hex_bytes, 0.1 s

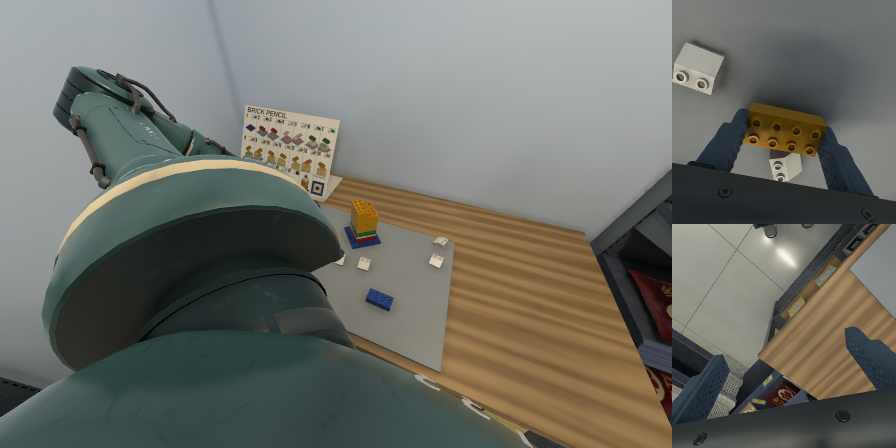R 326 184 -14, 0 100 0, -50 0 87, 110. L -132 533 450, 0 100 1, 52 -1 85, 63. Base. Head 60 43. Camera 572, 0 69 73, 100 0 0

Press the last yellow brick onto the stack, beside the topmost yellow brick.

80080080080080080000078B8907568157F5752840800800800800800
